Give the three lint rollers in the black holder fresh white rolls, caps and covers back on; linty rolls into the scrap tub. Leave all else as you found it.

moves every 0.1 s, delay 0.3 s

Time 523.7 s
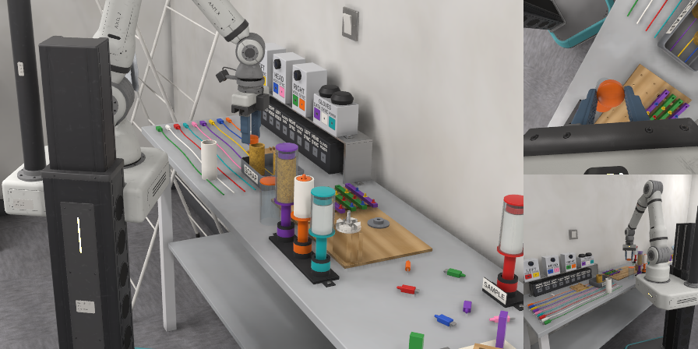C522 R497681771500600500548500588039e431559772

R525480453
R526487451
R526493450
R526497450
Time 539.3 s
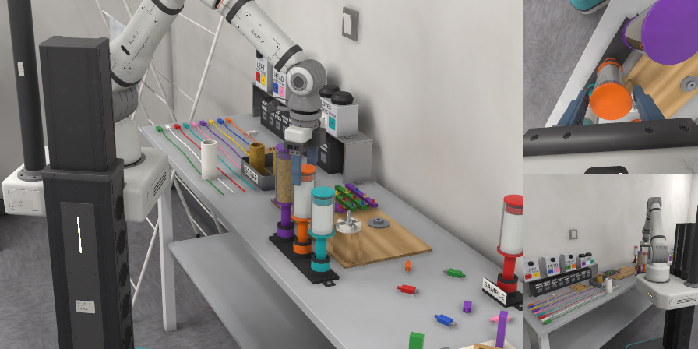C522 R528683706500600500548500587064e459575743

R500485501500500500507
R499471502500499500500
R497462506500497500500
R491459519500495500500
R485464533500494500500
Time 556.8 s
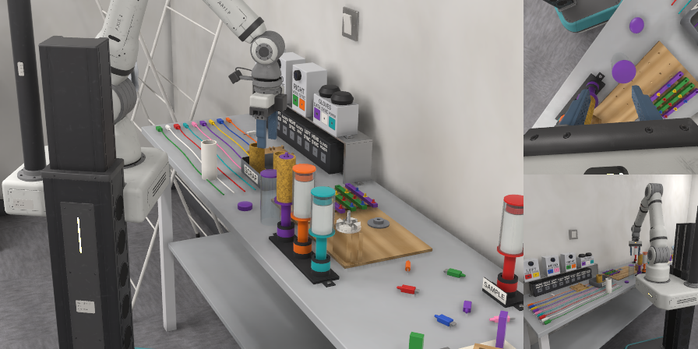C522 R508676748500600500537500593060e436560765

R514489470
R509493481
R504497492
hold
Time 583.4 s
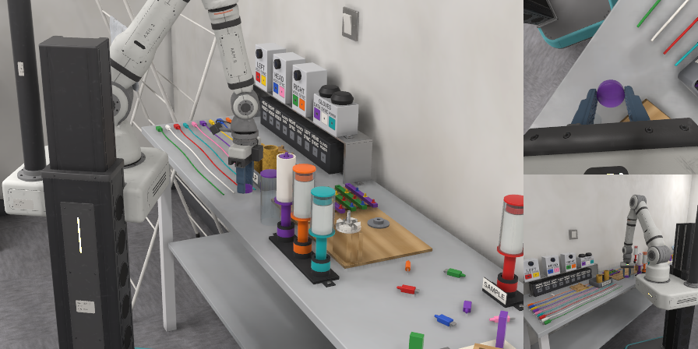C522 R492720779500600500537500593039e463573776

R508454486
R512451480
R516453473
R519456468
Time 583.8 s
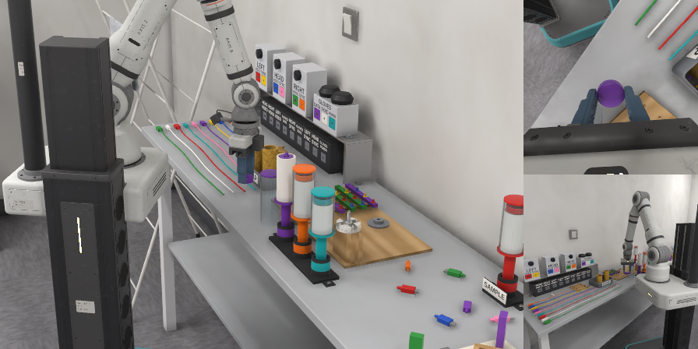C522 R493712778500600500538500593039e454567774

R521461465
R522463463
R523467460
R524469458
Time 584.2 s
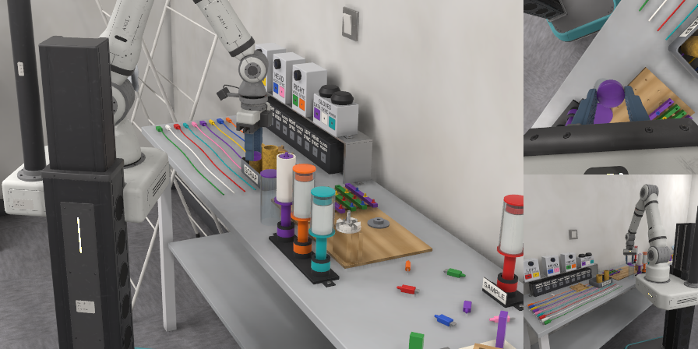C522 R499691768500600500538500593039e440561770

R525472457
R526473456500500500500
R527476455
R526481455
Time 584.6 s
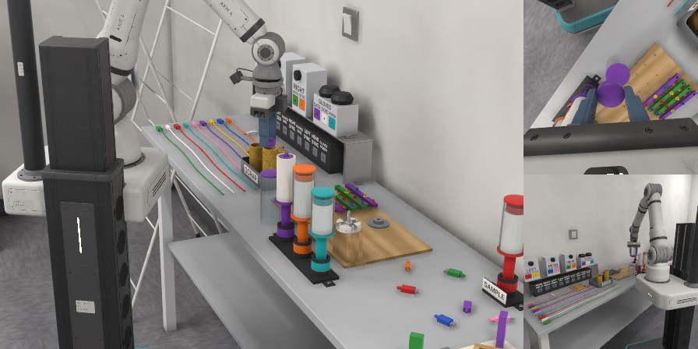C522 R507679754500600500538500593039e437561766

R523492460
R519503468
R512511481
R506513491
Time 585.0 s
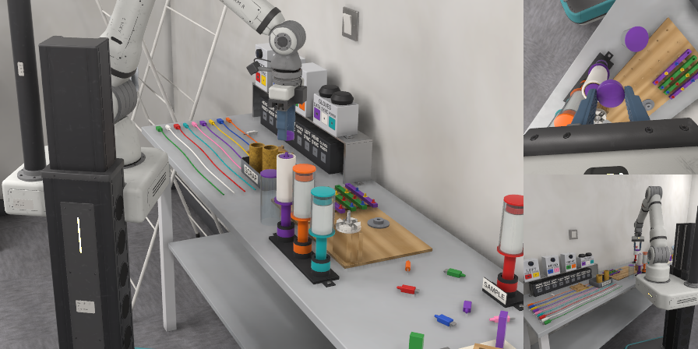C522 R519667734500600500538500593039e442563760

R501509498
hold
hold
hold
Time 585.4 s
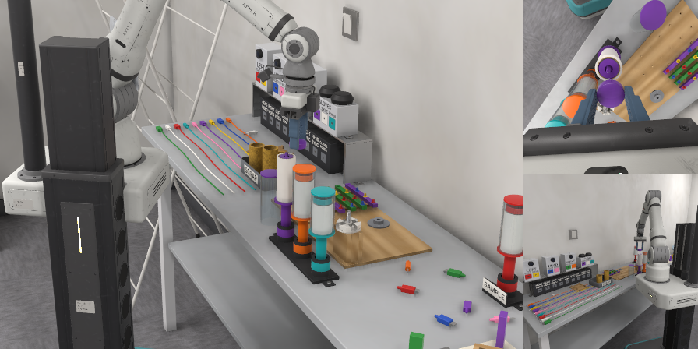C522 R524669725500600500538500593039e449567755

R496500502
R491500504
R487501506
R485501507
R488503505
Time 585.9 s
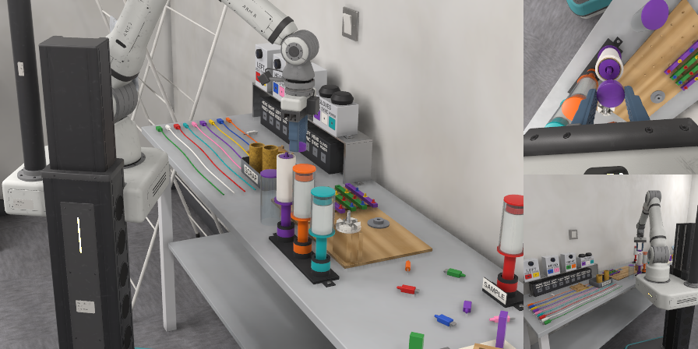C522 R524671725500600500538500593039e449567755

R493505503
R497507501
R499507501
R500505501
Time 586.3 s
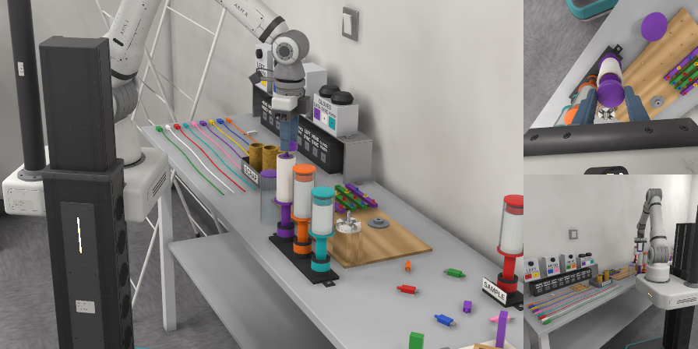C522 R519672727500600500538500593039e445565756

R500505500
hold
hold
hold
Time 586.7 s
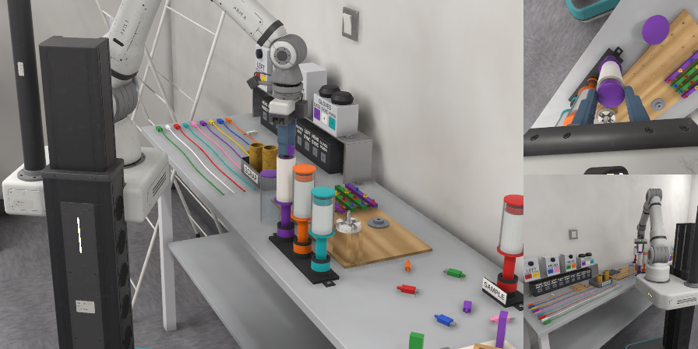C522 R518674728500600500538500593039e446565756

R500501500
R500504500
R500506500
R500507500
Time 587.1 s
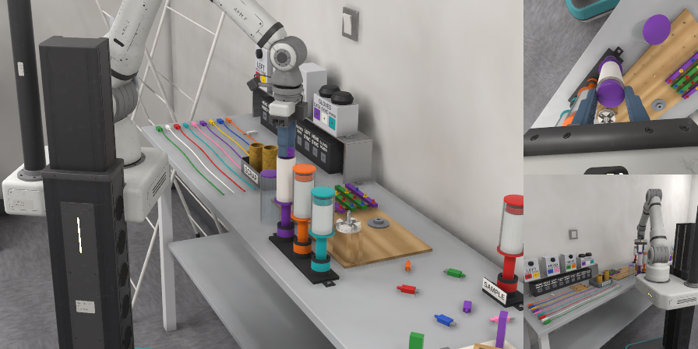C522 R518675728500600500538500593039e446565756

R500509501
R500509501
R500510501
hold
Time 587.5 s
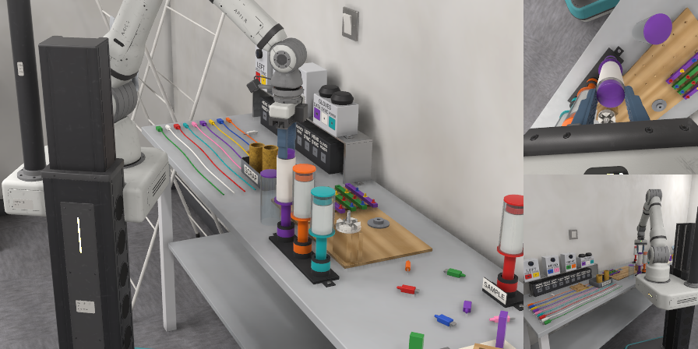C522 R518676727500600500538500593039e447566756

hold
R500506500
R500503500
R500500500
R500498501
R500497501
